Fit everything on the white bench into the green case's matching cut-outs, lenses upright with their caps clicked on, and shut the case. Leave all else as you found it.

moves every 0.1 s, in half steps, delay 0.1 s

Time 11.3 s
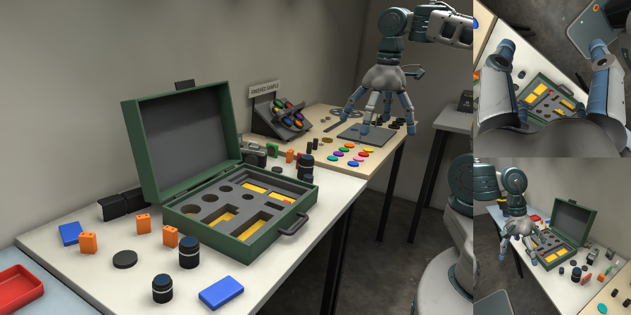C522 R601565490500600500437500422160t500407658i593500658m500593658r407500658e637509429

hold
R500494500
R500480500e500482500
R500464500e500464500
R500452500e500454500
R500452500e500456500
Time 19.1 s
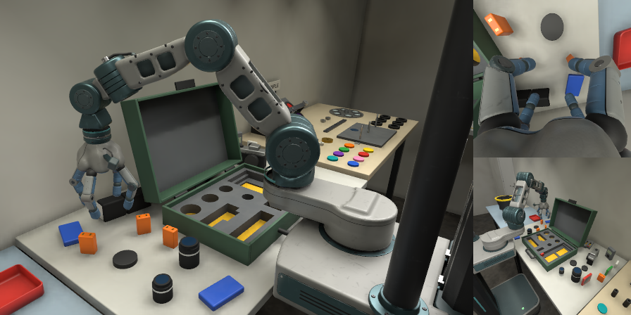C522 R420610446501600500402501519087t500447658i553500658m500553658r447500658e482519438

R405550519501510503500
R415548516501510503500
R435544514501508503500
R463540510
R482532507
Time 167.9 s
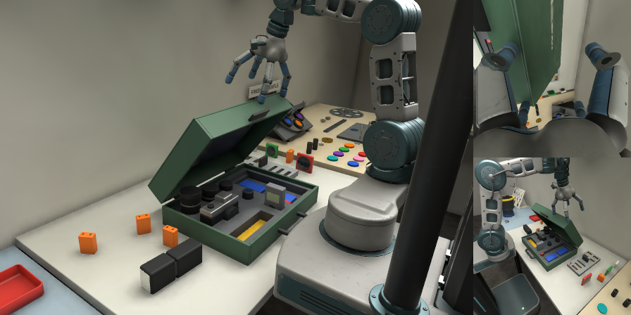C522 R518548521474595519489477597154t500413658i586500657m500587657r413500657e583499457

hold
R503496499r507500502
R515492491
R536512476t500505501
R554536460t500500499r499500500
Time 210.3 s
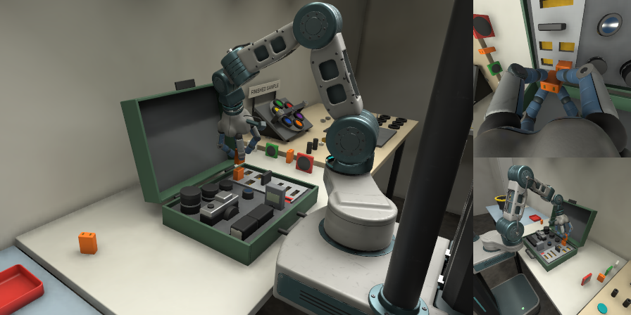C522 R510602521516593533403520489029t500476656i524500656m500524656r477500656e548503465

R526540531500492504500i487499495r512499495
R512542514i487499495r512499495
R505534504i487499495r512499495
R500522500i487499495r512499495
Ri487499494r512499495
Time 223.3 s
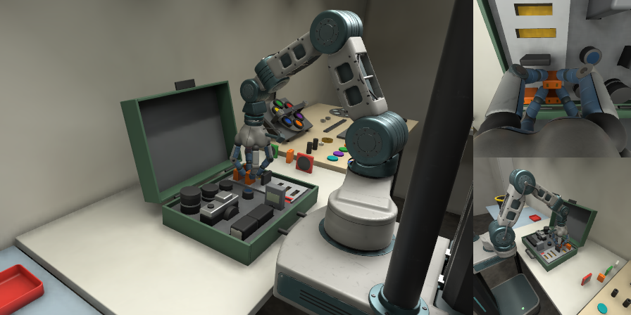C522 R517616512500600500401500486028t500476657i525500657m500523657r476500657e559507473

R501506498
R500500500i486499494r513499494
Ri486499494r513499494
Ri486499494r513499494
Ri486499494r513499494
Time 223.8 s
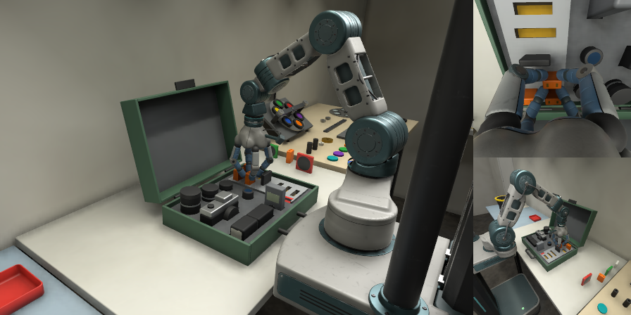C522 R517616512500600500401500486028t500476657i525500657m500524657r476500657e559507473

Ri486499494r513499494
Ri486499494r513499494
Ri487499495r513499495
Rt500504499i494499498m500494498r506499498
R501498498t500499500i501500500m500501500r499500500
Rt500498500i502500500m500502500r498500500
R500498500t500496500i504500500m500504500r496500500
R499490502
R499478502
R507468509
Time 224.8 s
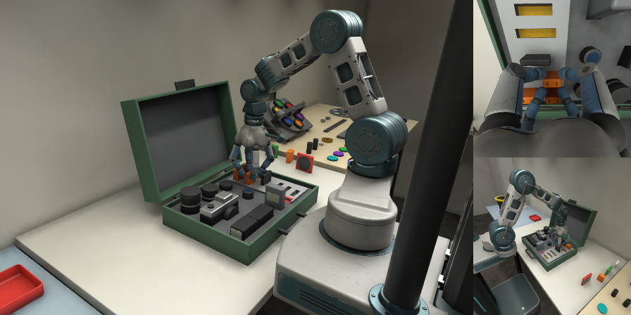C522 R517614512499600500401499486037t500472657i529500657m500528657r471500657e560506472

R516464524t500499500i501500500m500502500r499500500
R528464547500498500500t500498500r499500500
R538468564500496500500i501500500m500502500r499500500
R546480576500496500500r499500500
R549492584501496498500
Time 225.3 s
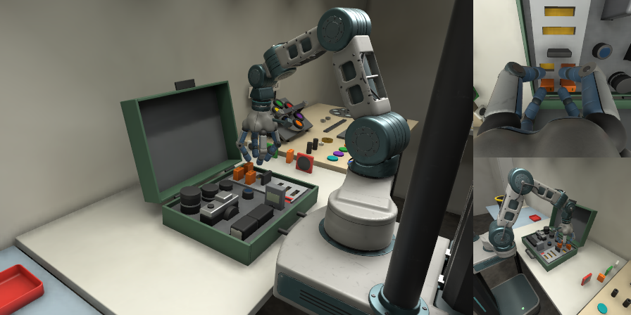C522 R524605523499600500401499485041t500470657i530500657m500530657r470500657e564505473

R550502586501496498500
R550508586
R552512587502498501500
R553516585502496501500
R551518585503496499500e512542553
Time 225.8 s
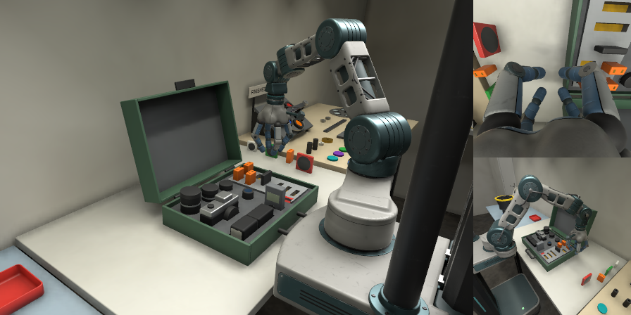C522 R538607546500600500402499481041t500470657i530500657m500530657r470500657e567511486

R550518586503496499500
R552518587502496501500
R550518586502496501500
R550514586
R550512586503496499500
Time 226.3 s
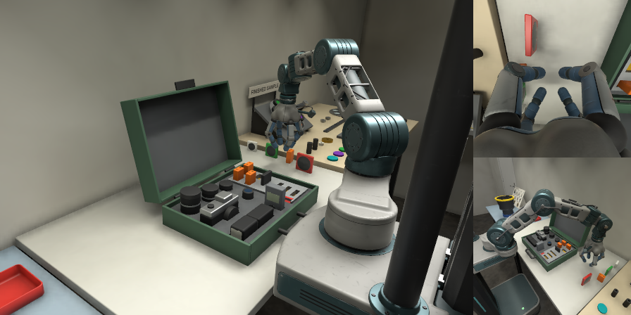C522 R552611569499600499403499478041t500470657i530500657m500530657r470500657e569523501

R546512582
R539514573501496498500
R527520550
R513530525
R503524508
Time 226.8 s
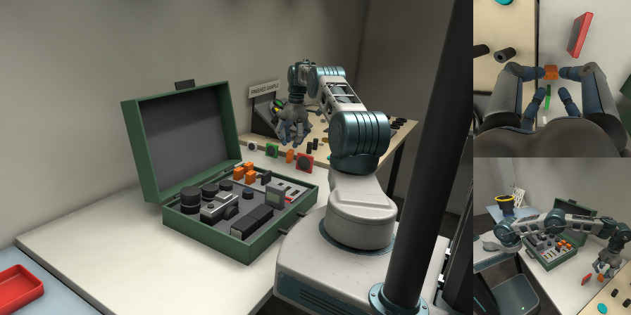C522 R562616587500600499403500475041t500470657i530500657m500530657r470500657e569543515

R499510502
hold
R499500502502500501500
R500500500
hold
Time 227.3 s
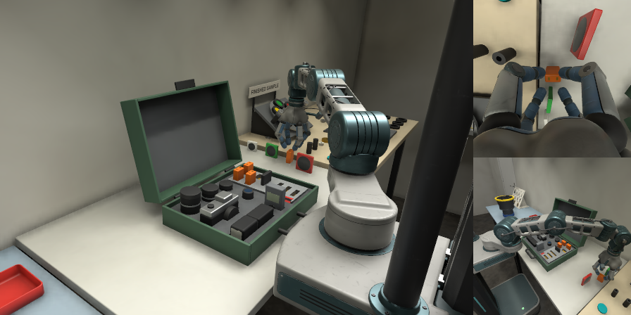C522 R563618588500600500403500475041t500470657i530500657m500530657r470500657e569545516

hold
R497510501
R496524500
R494530500
R496528498500498500500
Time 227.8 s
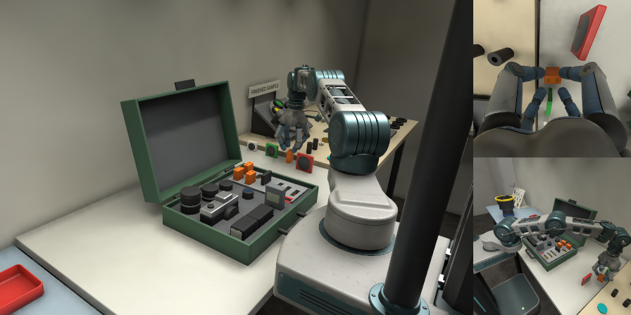C522 R562621587500600500403500475041t500470657i530500657m500530657r470500657e569546516

R500518500
R500508500
hold
hold
hold
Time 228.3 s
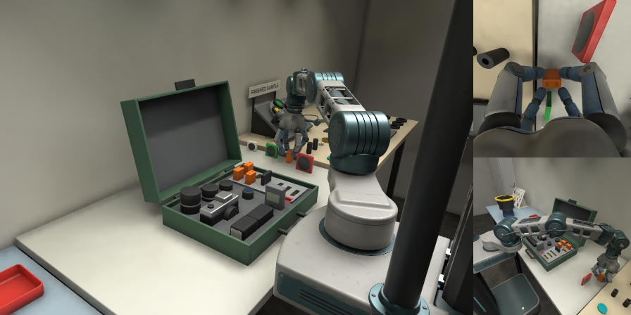C522 R562625587500600500403500474041t500470657i530500657m500530657r470500657e569548516

Rt500504500i496500500m500496500r504500500
hold
Rt500504500i496500500r504500500
Rt500504500i496500500m500496500r504500500
Rt500504500i496500500m500496500r504500500
R500500500t500499500i499500500m500500501r501500500
Rt500503498i494500497m500495497r506500497
Rt500507497i488500495m500489495r511500495
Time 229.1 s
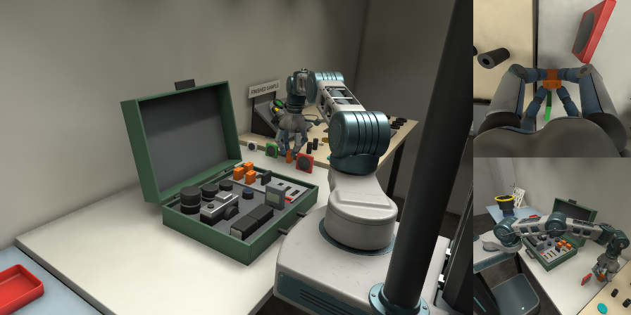C522 R562625587500600500403500474033t500474658i526500658m500526658r474500658e569547516

Rt500510496i485500493m500485493r515500493
hold
R500490500m500487494
R500476500
R495462491e507480490
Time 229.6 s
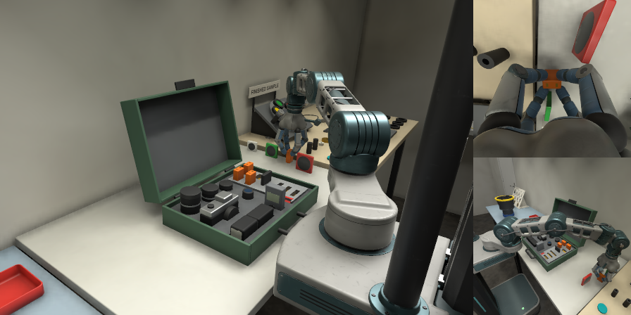C522 R562623587500600500403500474029t500476657i524500657m500524656r476500656e569547516

R490452478500502500500e507458483
R480446459
R465444440500504500500
R455454420
R451466410497504501500
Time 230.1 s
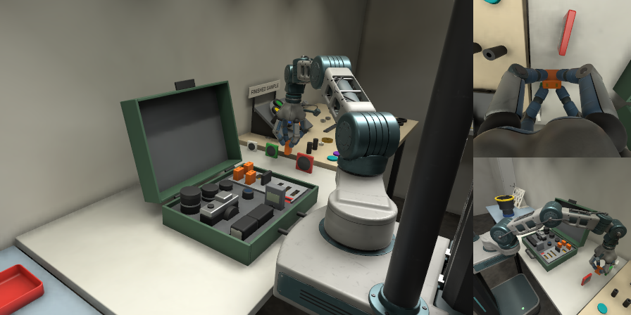C522 R556611577500600501403500476029t500476657i524500657m500524656r476500656e570528505

R447478404497506501500
R445486403
R444492402498504499500
R446496401497506501500e497462440
R446496401499506502500
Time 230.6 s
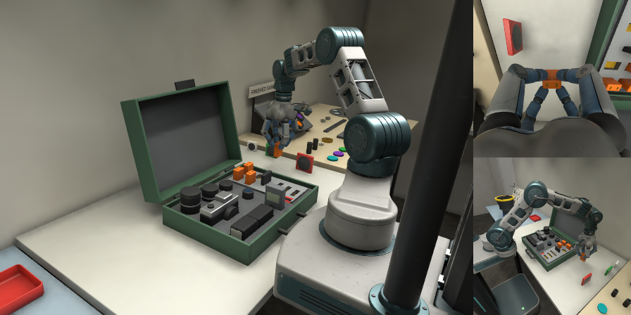C522 R543606554500600501402500480029t500476657i524500657m500524656r476500656e568514491

R446494401499506502500
R446492408
R451492416498504499500
R463500434
R474516454497502501500
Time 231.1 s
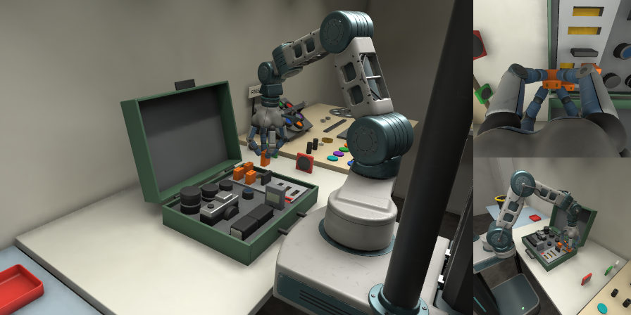C522 R530605529500600502401500485029t500476657i524500657m500524656r476500656e567506476

R485528474
R494530489
R499520497
R500508500
hold
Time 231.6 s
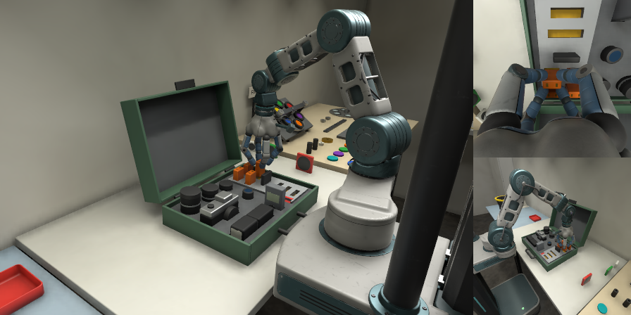C522 R526610522499600501401499486029t500476657i524500657m500524656r476500656e564506475

hold
hold
R499502502
R499504502500498500500
R499506502
R500508500
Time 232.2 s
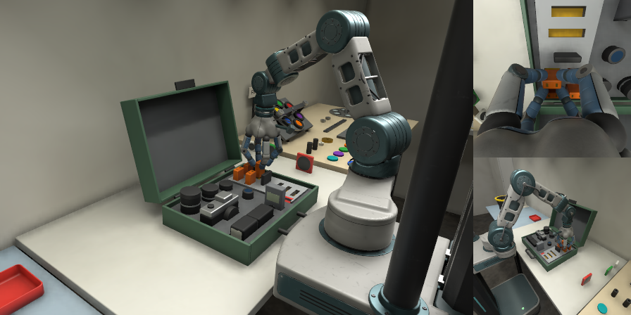C522 R526611523499600501401499485029t500476657i524500657m500524656r476500656e564506475

R500510500
R500512500
R500510500
R500508500
R500510500
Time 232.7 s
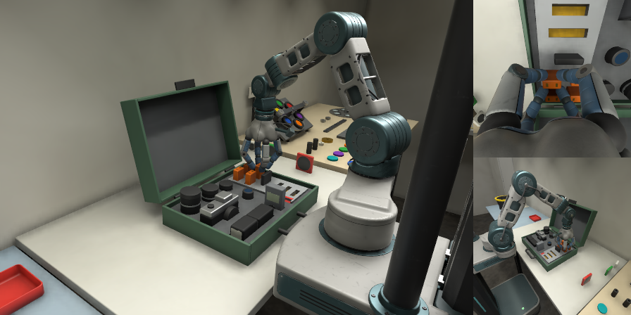C522 R526614523499600501401499485029t500476657i524500657m500524656r476500656e563507477

R500510500
R501510498i487499494r513499495
R501508498
R500506500
hold
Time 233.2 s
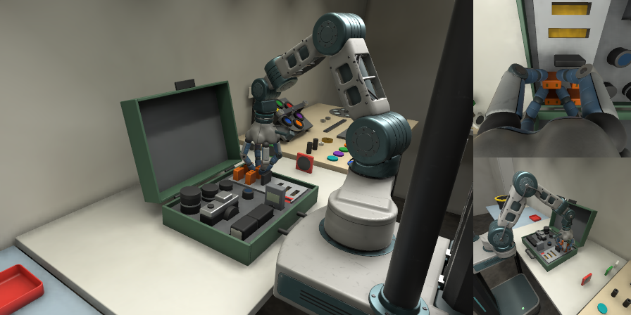C522 R526616523499600501401499485029t500476656i524500657m500524656r476500657e563508477

R500500500
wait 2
Ri487499494r513499494
hold
Ri487499494r513499494
Rt500504498i493499497m500494497r506499497
R500500500t500501500i499500500m500501500r500500501
R500498500t500498500i502500500m500502500r498500500
Rt500496500i504500500m500504500r496500500
R500490500
R500478500
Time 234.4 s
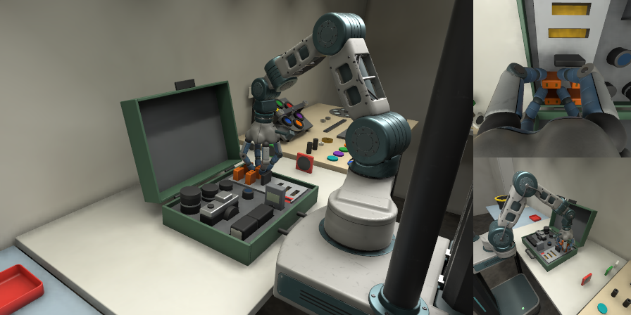C522 R526616523499600501401499485035t500473657i527500657m500527657r473500657e563508477

R502468512502500501500t500499500i502500500r498500500
R505462530507498505500t500498500i502500500m500501500r498500500
R509464556509498510500t500498501m500502501
R514470575512498514500i502500501
R516482591517498516500r499500501
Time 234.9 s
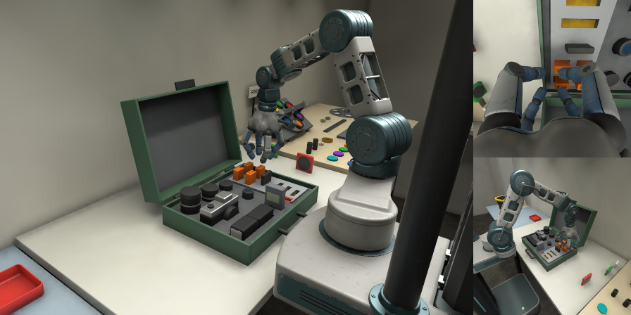C522 R527606534493599507402494483041t500470657i530500657m500530657r470500657e567506477

R518496601518498519500
R518506605520498519500
R518514607520498519500
R517520605520498519500
R518522605520498519500
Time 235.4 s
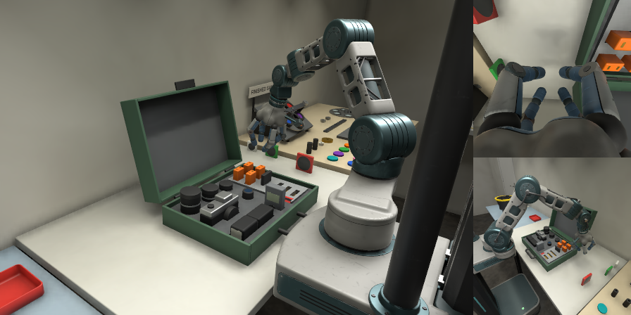C522 R531608562476594523404481479042t500469658i531500658m500530657r469500658e572513489

R518524605522498520500
R517522605522498520500e529558554
R516520607522498520500
R518518607522498520500
R514518601521498517500
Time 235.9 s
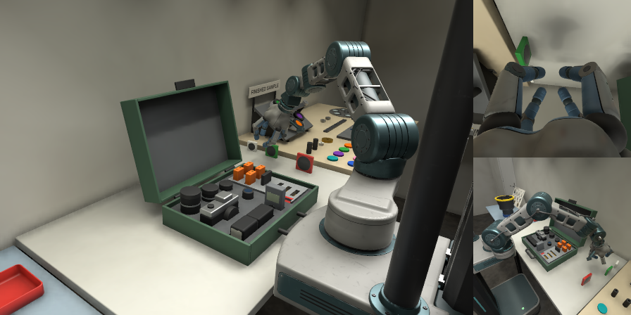C522 R535612588462585537408470473042t500470658i531500658m500530657r469500658e577525501

R510516589517498516500
R502518568514500513500
R492524544
R486520522
hold
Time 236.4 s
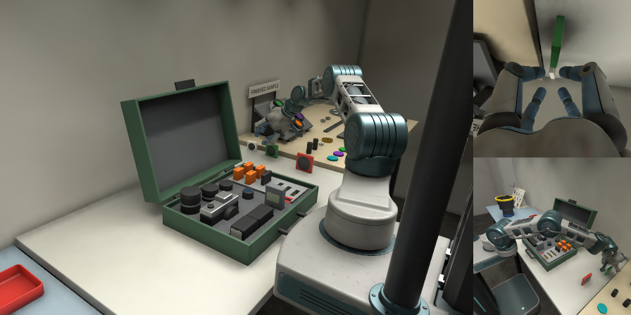C522 R536617607453576545412465469042t500469658i531500658m500530657r469500658e580542512

hold
R500500500502500501500
hold
hold
hold
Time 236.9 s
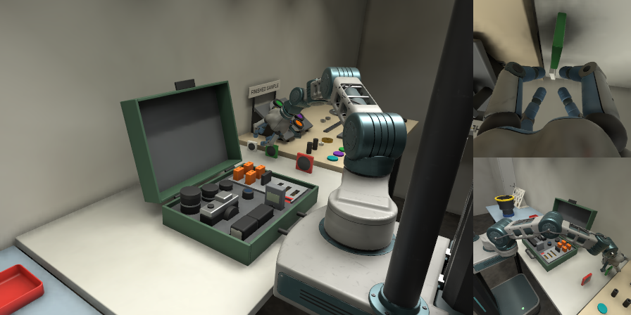C522 R535618607453576546412464468042t500469658i531500658m500530657r469500658e579543513

R491510507t500505500i494500500m500495500r505500500
R479524515
R468542525499500502500t500501499i498500499m500498499r502500499
R465550531t500504498i493500497m500493497r508500497
R474544526t500501500i499500500m500499500r502500500
R481528518
